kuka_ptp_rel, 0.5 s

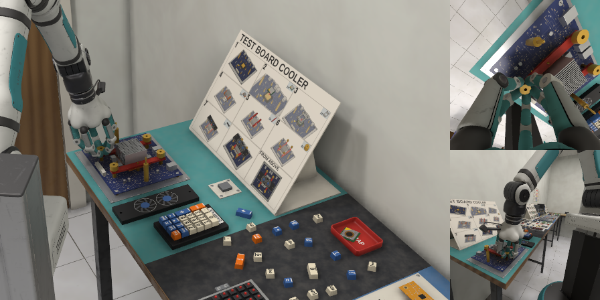R joints 5 34 109 -20 35 166, 575 -92 48, 5 -20 -98, -90 -43 4, 15, tips 0 -16 146, 15 -7 147, 9 12 146, -6 13 146, -15 -1 146. Torso joints 708. Base. Camera -953 -409 1085, 83 1 -56, 3 -100 4

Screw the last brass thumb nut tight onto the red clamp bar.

PTP_REL {A1 -0.03, A2 0.10, A3 -0.15, A4 -0.09, A5 0.19, A6 0.64}
GRIP(0.6)
SET_thumb({thumb_x 0.0, thumb_y -5.4, thumb_z 3.6})
SET_index({index_x 5.4, index_y -4.1, index_z 3.8})
SET_middle({middle_x 6.8, middle_y 5.4, middle_z 5.6})
SET_ring({ring_x -2.6, ring_y 9.2, ring_z 6.2})
SET_little({little_x -10.1, little_y 5.4, little_z 5.9})
